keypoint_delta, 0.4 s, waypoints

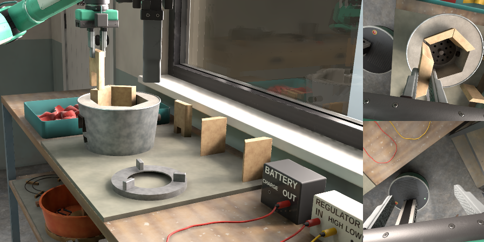R -36 108 639, 0 100 0, 7 0 -100, 110. L -232 212 1405, 0 100 -1, 88 1 48, 19. Base. Camera 507, 1 28 96, 100 -3 0

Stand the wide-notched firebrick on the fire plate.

R500500500499499500499500500 L500569500484499494517500512 B500500500
